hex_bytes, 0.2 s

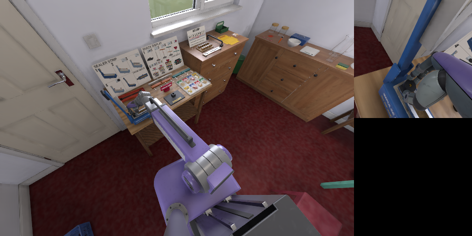R -331 742 525, -9 99 -9, -94 -5 34, 20, tips 16 28 122, 24 63 123, 6 64 121, -8 31 76, -18 32 67. Base. Camera 831, 0 84 55, 100 0 0

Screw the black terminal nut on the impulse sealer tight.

8067F98077907C7BF1F1D7EF7C081E80182C8098008278127FD7F77E08078027DE800800800
